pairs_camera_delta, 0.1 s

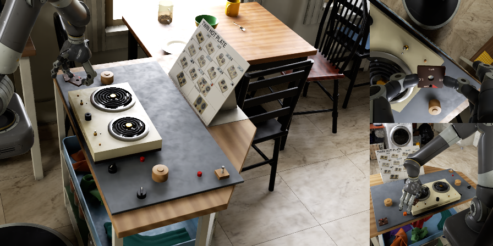R -421 -170 1947, -11 78 61, -84 -40 36, 46, tips 0 -37 159, 30 94 176, 0 33 160, -30 94 176. Base. Camera 2050, 8 -80 -59

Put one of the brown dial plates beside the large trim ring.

position x=+12 y=+20 z=-28 rotation rx=-1.9 ry=+12.0 rz=+8.8 grip=-15 thumb thumb_x=+0 thumb_y=+5 thumb_z=-2 index index_x=+0 index_y=+0 index_z=+0 middle middle_x=+0 middle_y=-9 middle_z=-3 ring ring_x=+0 ring_y=+0 ring_z=+0
